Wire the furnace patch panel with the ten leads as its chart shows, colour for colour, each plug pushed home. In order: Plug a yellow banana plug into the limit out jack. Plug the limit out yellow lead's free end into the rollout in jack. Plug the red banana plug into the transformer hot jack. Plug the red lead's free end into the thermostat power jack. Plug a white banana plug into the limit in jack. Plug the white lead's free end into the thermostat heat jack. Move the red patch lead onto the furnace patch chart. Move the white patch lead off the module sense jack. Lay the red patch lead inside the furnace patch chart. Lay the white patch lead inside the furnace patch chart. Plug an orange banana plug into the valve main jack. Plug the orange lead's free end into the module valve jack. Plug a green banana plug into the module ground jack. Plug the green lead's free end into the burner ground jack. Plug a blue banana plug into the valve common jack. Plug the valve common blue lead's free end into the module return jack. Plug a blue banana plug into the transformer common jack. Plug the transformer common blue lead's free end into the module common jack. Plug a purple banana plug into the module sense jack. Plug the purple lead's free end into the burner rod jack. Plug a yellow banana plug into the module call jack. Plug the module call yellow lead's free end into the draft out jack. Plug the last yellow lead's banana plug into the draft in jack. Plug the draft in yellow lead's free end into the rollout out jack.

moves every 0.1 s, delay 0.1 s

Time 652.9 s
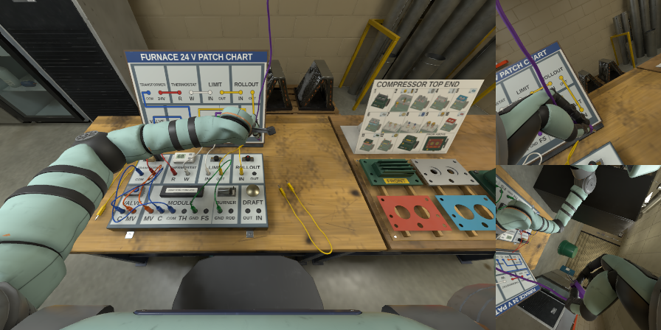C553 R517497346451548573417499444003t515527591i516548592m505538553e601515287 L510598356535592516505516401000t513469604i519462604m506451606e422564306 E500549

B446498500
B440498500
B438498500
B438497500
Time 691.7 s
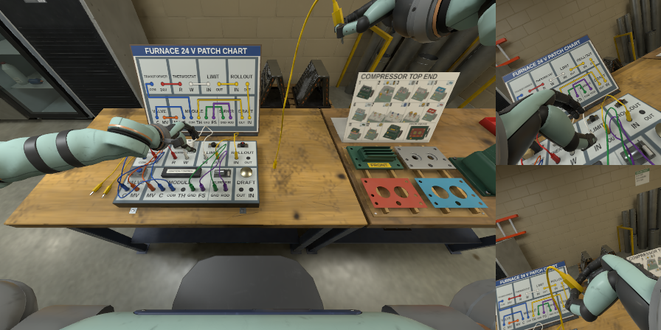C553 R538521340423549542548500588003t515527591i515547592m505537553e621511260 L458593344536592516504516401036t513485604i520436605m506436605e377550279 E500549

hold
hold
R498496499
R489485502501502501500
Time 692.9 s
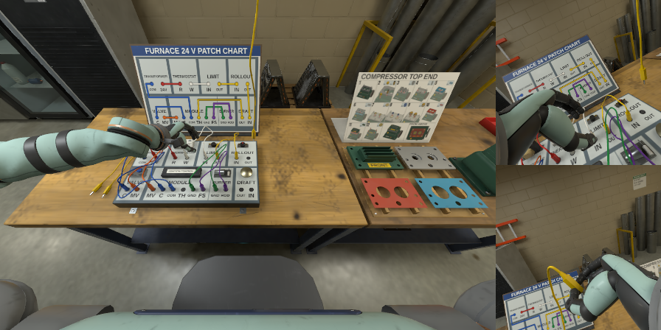C553 R518498348425548545552500586003t515527591i515547592m505537553e604498276 L458593344536592516505516401036t513485604i520436605m506436605e377550279 E500549

hold
R501499499
hold
hold
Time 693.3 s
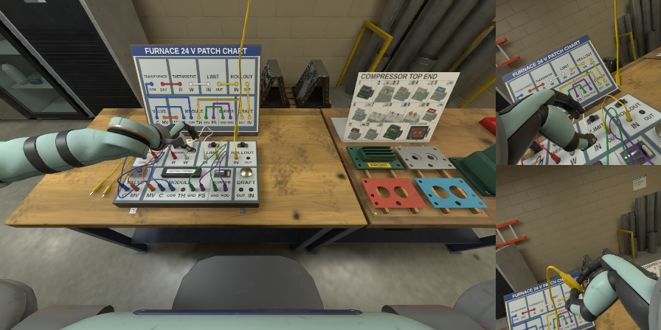C553 R517498348425547546552500585003t515527591i515547592m505537553e602497277 L458593344536592516504516401036t513485604i520436605m506436605e377550279 E500549

hold
hold
hold
hold
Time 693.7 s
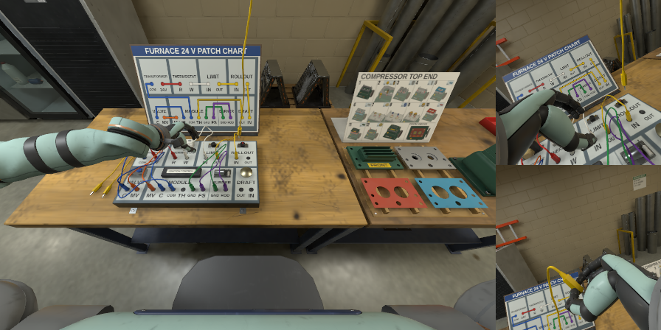C553 R517498348425547546552500585003t515527591i515547592m505537553e602497277 L458593344536592516504516401036t513485604i520436605m506436605e377550279 E500549

hold
hold
hold
hold
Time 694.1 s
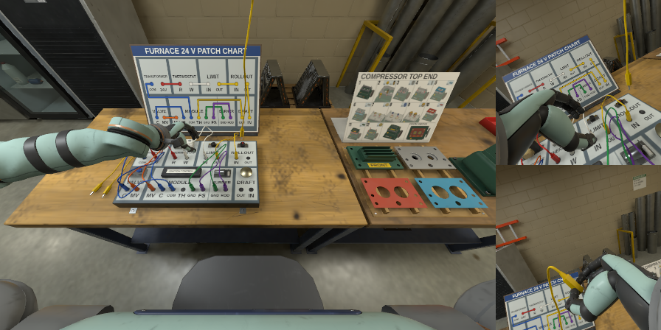C553 R517498348425547546552500585003t515527591i515547592m505537553e602497277 L458593344536592516504516401036t513485604i520436605m506436605e377550279 E500549

hold
hold
hold
hold
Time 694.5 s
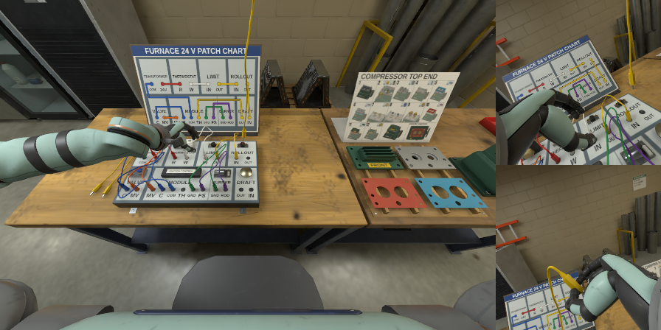C553 R517498348425547546552500585003t515527591i515547592m505537553e602497277 L458593344536592516504516401036t513485604i520436605m506436605e377550279 E500549

hold
hold
Rt501508496i501495498
hold
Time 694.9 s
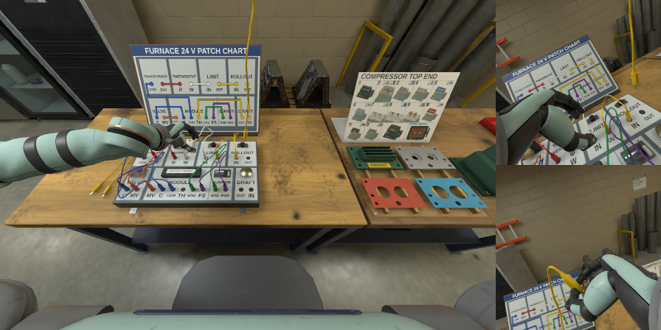C553 R517498348425547546552500585003t515527591i515547592m505537553e602497277 L458593344536592516504516401036t513485604i520436605m506436605e377550279 E500549

hold
hold
hold
hold
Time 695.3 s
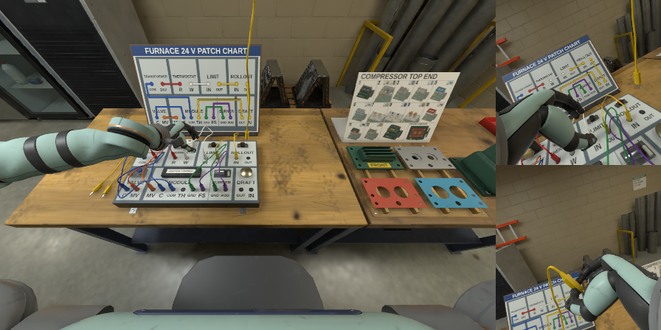C553 R517498348425547546552500585003t515527590i516547592m505537553e602497277 L458593344536592516504516401036t513485604i520436605m506436605e377550279 E500549

hold
hold
hold
hold
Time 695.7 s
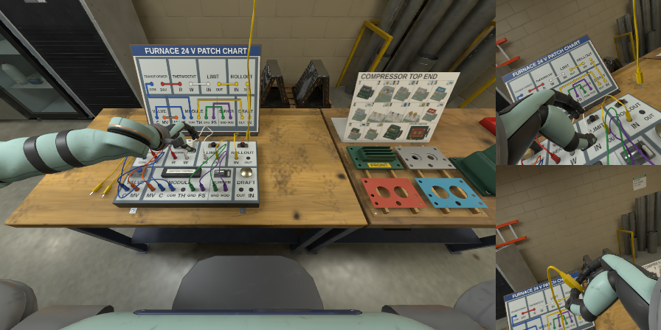C553 R517498348425547546552500585003t515527590i516547592m505537553e602497277 L458593344536592516504516401036t513485604i520436605m506436605e377550279 E500549

hold
hold
hold
hold
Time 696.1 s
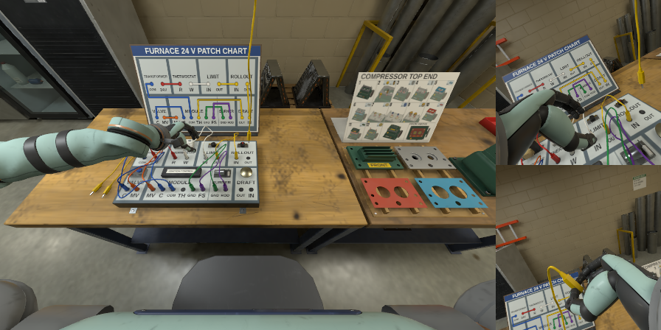C553 R517498348425547546552500585003t515527590i516547592m505537553e602497277 L458593344536592516504516401036t513485604i520436605m506436605e377550279 E500549

hold
hold
hold
hold
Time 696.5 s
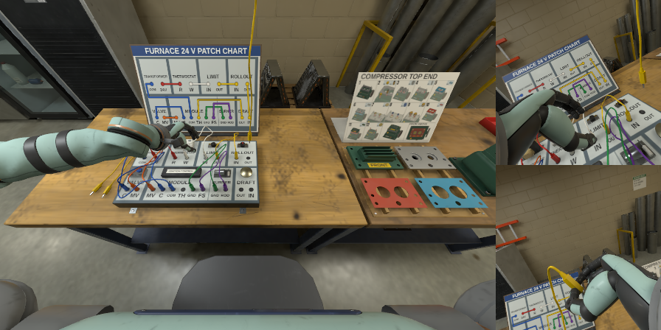C553 R517498348425547546552500585003t515527590i516547592m505537553e602497277 L458593344536592516504516401036t513485604i520436605m506436605e377550279 E500549

hold
hold
hold
hold
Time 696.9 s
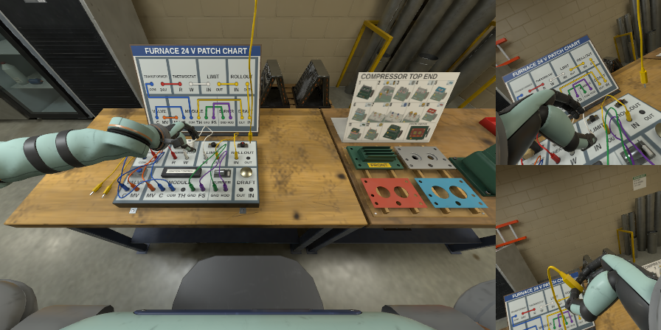C553 R517498348425547546552500585003t515527590i516547592m505537553e602497277 L458593344536592516504516401036t513485604i520436605m506436605e377550279 E500549

hold
hold
hold
hold
